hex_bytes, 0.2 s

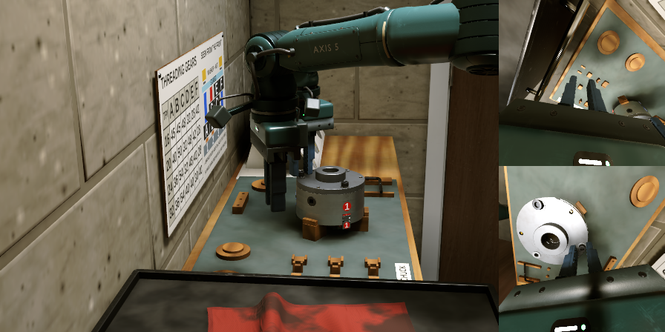R 85 377 1197, 0 100 1, -92 1 -39, 18. L 28 337 924, 0 100 0, -20 0 98, 21. Base. Camera 505, -1 30 96, 100 3 0

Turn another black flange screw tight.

7FC8008007F17F5235D6C800800800800800800CF7800800800
